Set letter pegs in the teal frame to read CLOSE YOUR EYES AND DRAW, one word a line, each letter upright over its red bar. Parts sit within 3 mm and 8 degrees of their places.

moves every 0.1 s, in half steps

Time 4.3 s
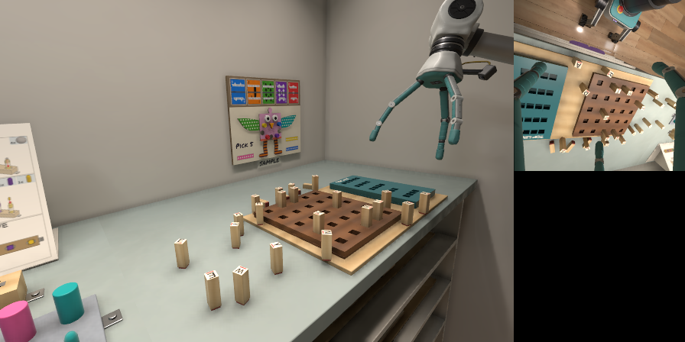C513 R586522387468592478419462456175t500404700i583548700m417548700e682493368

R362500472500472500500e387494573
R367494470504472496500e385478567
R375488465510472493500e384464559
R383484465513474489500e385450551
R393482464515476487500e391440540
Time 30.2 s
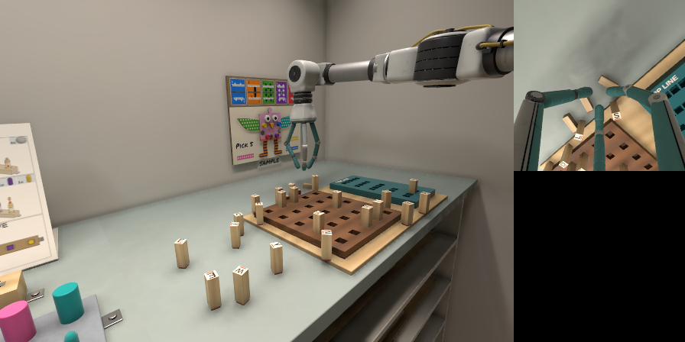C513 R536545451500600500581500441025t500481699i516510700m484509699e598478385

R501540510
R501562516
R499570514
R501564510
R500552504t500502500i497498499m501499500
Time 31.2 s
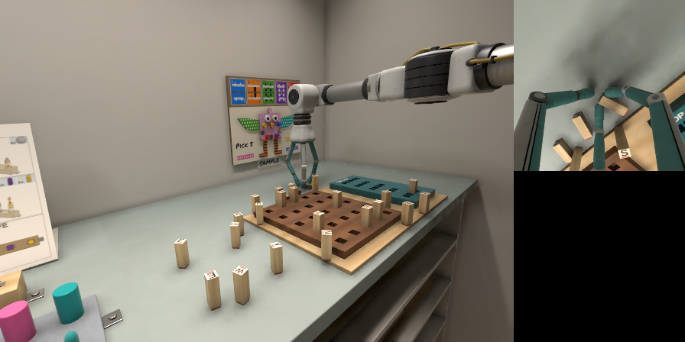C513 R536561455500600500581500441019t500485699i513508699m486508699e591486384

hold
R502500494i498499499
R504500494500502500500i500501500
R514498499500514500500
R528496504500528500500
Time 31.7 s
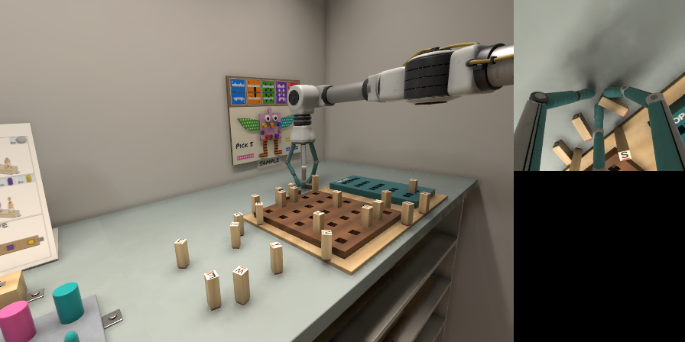C513 R537562455500600500580500440017t500486699i513507700m486507699e592486384

R539494507500540500500m503500500
R543496507500542500500
R536498499500532500500
R525498490
R515488485m503499500
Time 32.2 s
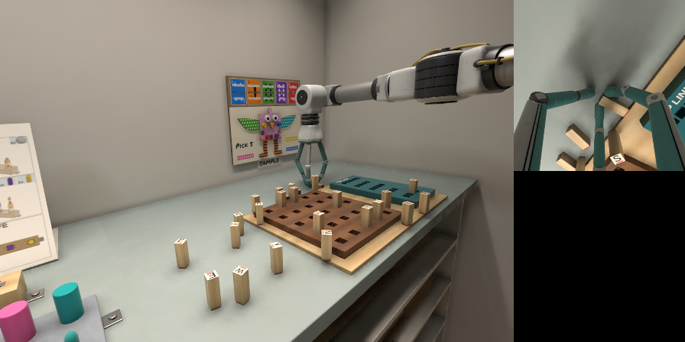C513 R543562457500600500564500423017t500486699i514507700m487507700e599486386

R509476485i498500499
R507466487
R509464485i497500499
R511466483m502500499
R512468479
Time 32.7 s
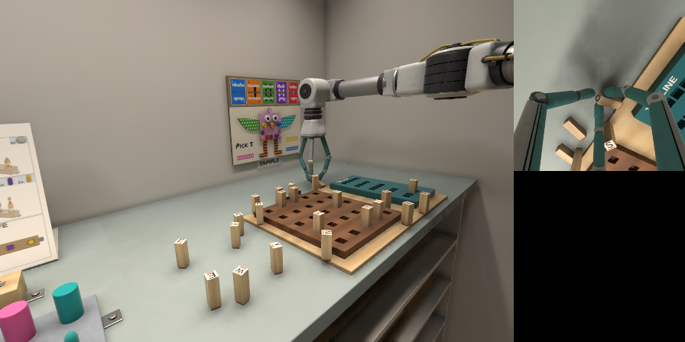C513 R545557455500600500563500422017t500486699i514507699m487507700e605484387

R516472477i496500500
R518476475m503501499
R520480472
R520484470
R520490470m503501499
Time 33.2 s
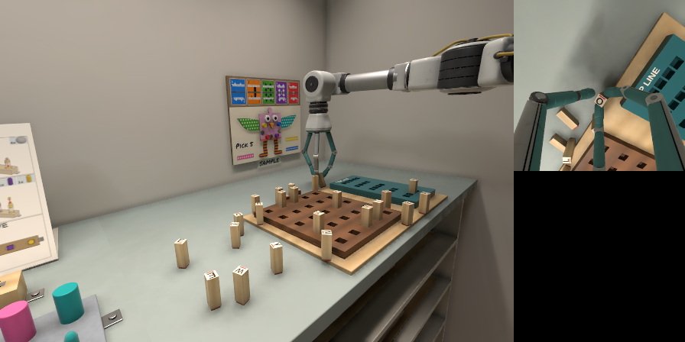C513 R549553450500600500563500422017t500486699i513507700m487507700e614482389

R520494472i496500499
R514496479
hold
Ri496499498
Rm504499498
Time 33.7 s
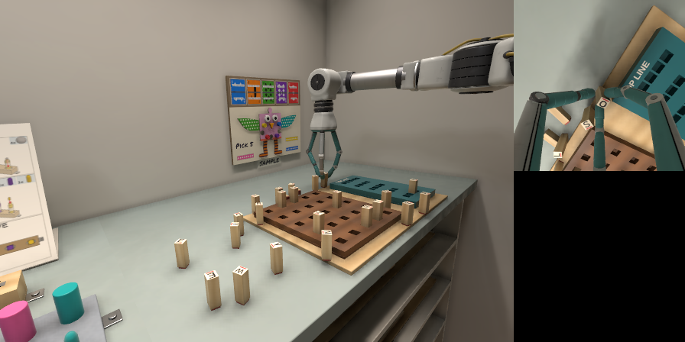C513 R552552447500600500563500422017t500486699i513508700m487508700e620482389

hold
hold
Rm504499499
Ri496499499
R500498498
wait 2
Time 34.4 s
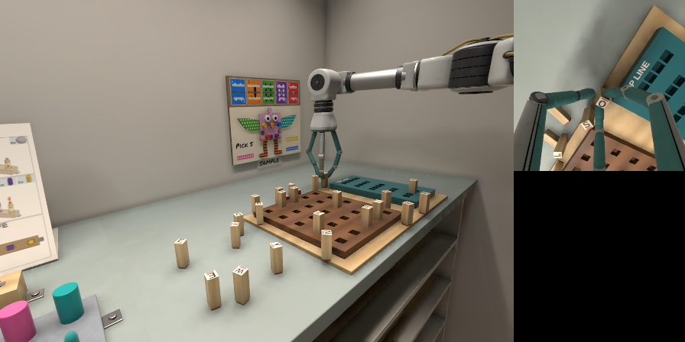C513 R552552447500600499563499422017t500486699i513507699m487508699e620482389

Rm505499499
Rm505499500
hold
hold
R502474496502504500500t500501500i497499499m504498499
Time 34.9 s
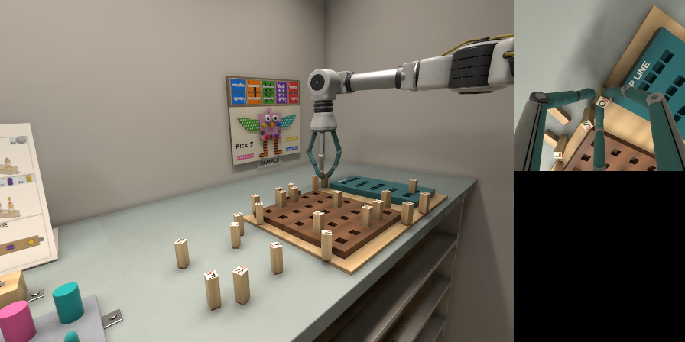C513 R552552447500600499563499422016t500486699i513507699m487507700e619482389

R506450494502510500500t500503499i494497498m506497498e504474500
R519416489500532500500t500503499
R535396479500556500500i494498498
R548406474500580500500
R558430470500596500500
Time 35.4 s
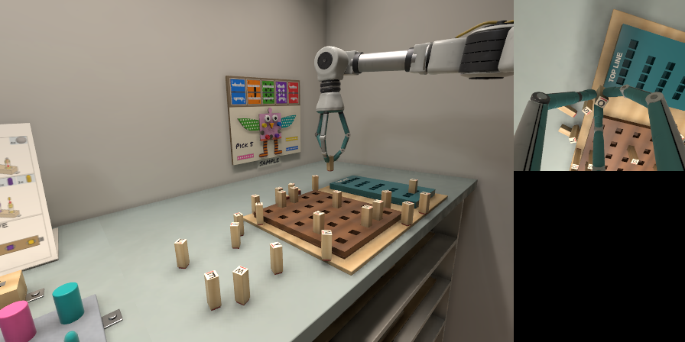C513 R557537445500600500535500406013t500489698i513506699m488506700e625475388

R562462467498604502500
R564482467498608502500
R564494467498608500500
R564498467498608500500
R564506467498608500500
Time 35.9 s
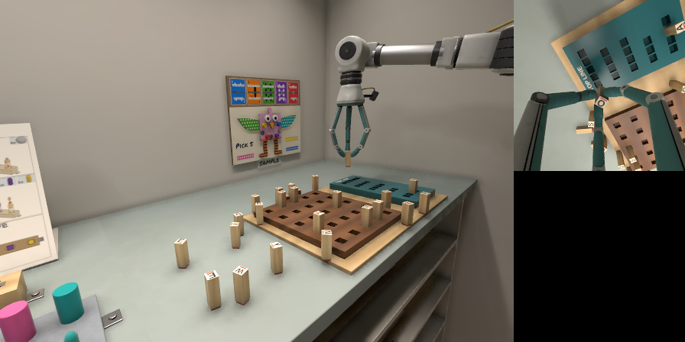C513 R569534439499600500470500405013t500489698i513506699m488506700e641474387

R562512467500604500500
R552514472500588500500
R537512479500566500500e541506489
R521506486498538500500e523500492
R509502491498518500500
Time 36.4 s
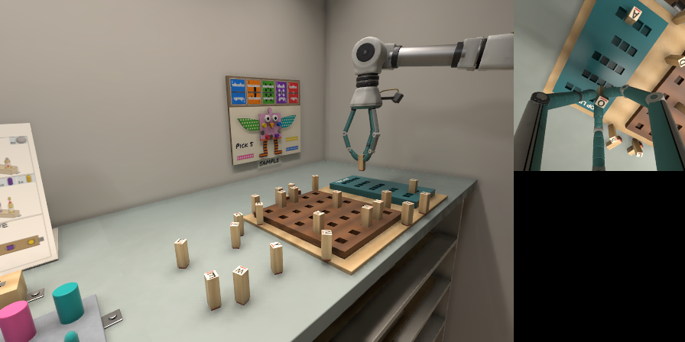C513 R579537435499600500422499437013t500489698i513506699m488506700e652475384

hold
R500498496500502500500
hold
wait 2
R500512496504498504500
R500526494506496506500
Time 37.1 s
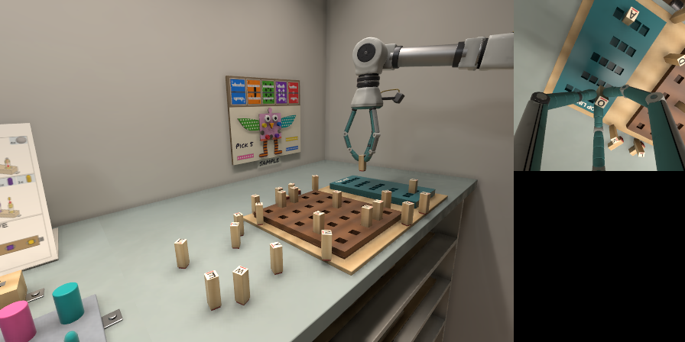C513 R579537434498600501421499438013t500489698i513506699m487506700e653475384

R500540494
R500542496502498504500
R498540498
R498534498
R500524496
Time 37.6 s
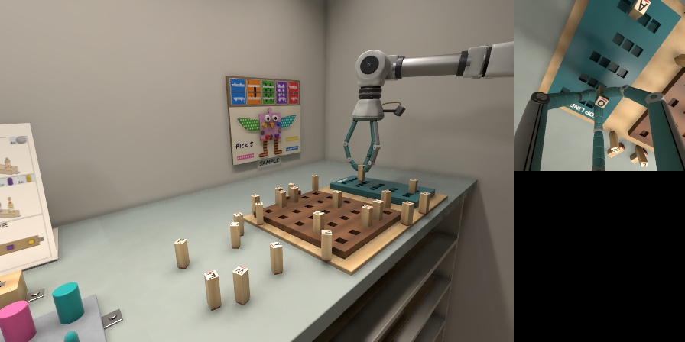C513 R578545434496600502422498437013t500489698i513506699m487506700e656479383

R500520496
R500522496
R500522498
R500518496
hold
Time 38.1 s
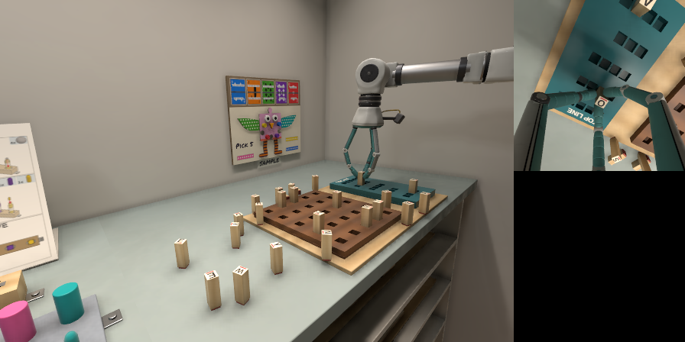C513 R578550434496600502422498437013t500489698i513506699m487506700e656481383

hold
hold
hold
R500498498i496499499m505499498
Rt500497501i499501500m501501499
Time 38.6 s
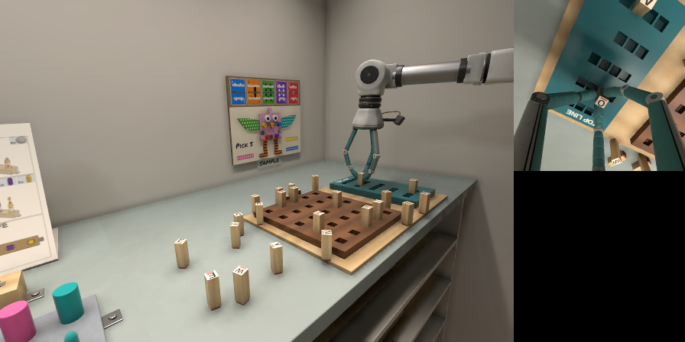C513 R579551434496600502422498437013t500488698i513505699m488505699e656481383

Rt500493501i503503500m497503500
R498498496t500493501i504504500m496504500
Ri503504500m496504500
Rt500498500i502502500m498502500
hold
hold
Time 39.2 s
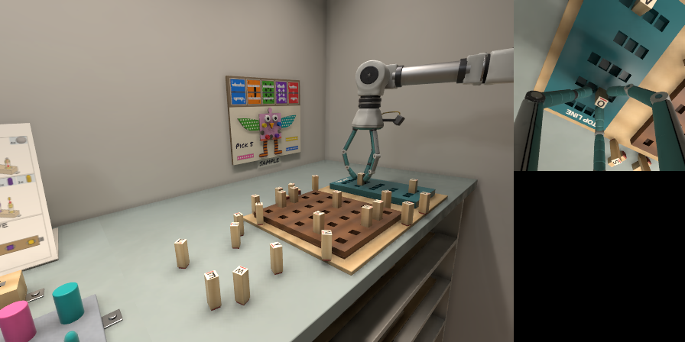C513 R578551434496600502422498437026t500481699i517510699m483510699e656481383

R500476498
R498456498
R490442501502504500500
R474444502500512500500
R441460510500528498500
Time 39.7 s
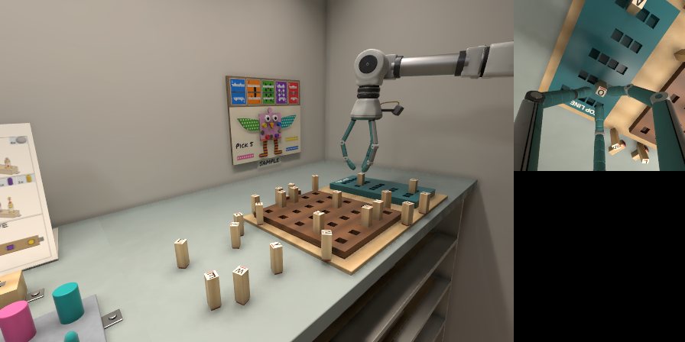C513 R576543435496600503420498440026t500480699i517510699m483510699e655479383

R405478519498544498500
R376492525498558496500
R360496530498566496500
R356498531498568496500
R354500531498570498500
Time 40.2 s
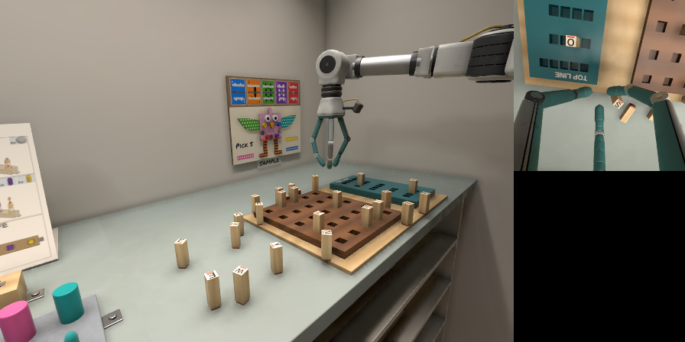C513 R552542441499600501403499477027t500480699i517510699m483510699e629476388

R356506531500570498500
R362512530500568500500
R386514525500556500500
R415512518500542500500
R453506510
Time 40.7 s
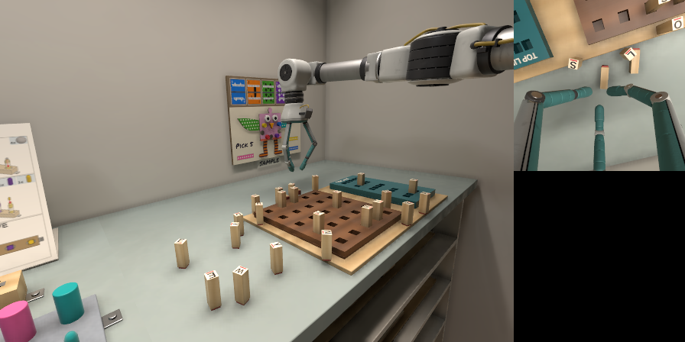C513 R527545447500600499401500517027t500480699i517510699m483510699e593477384

R478500502502512500500
hold
hold
R502498496
R502498496
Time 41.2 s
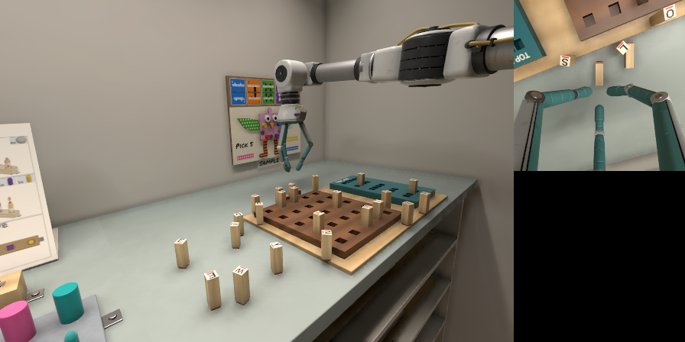C513 R526545448500600500402500520027t500480699i517510699m483510699e587477382

R502510496
R500530498
R498552500
R498568500
R498568500
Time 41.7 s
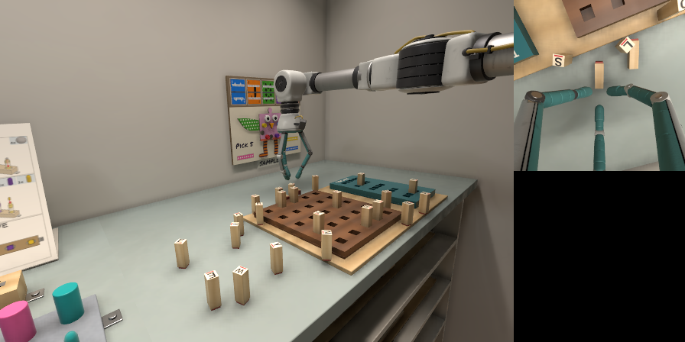C513 R525552448500600500402500520027t500480699i517510699m483510699e586481382

R500558498
R500542496t500504500i496498500m504498500
R500526496
R502516494t500501500i500499500m501499500
Rt500501500i498499500m502498500
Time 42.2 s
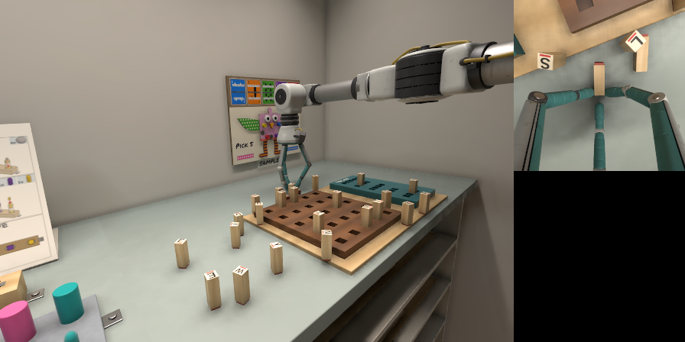C513 R525561449500600500402500520020t500484699i514508699m486508699e585486381

R502502494i499499500m500499500
R502500496i497499499m502499499
R502500496t500502499m502499499
R502500494
R510500499500494500500t500502500i499499500
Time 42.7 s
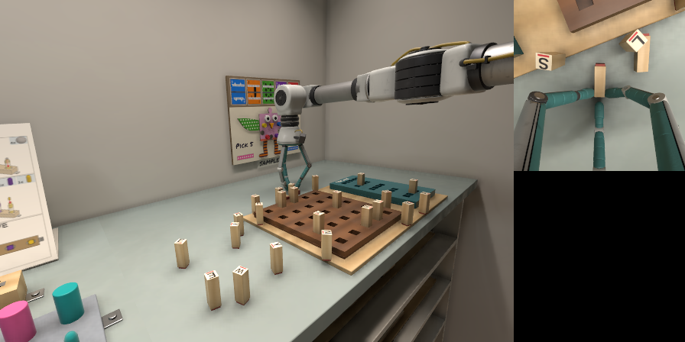C513 R525562449500600500402500520016t500485699i513508699m488506698e585486381

R527496508500486500500t500501500i499498500
R543496517500476500500
R552494522500470500500
R556496524500468500500
R554496522500468500500
